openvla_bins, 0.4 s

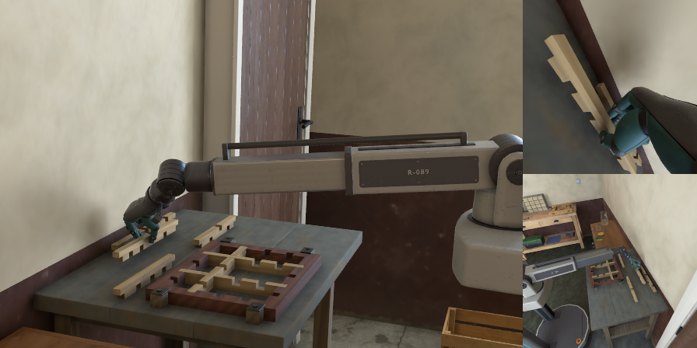R -292 162 1889, 12 77 63, -95 -9 29, 13, tips 15 32 122, 23 60 122, 6 61 123, -8 30 72, -17 31 63. Base. Camera 614, 3 -98 -22

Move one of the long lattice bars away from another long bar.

154 116 117 127 128 129 0 128 128 128 128 128 128 128 128 128 128 127 124 128 128 125 128 128 128
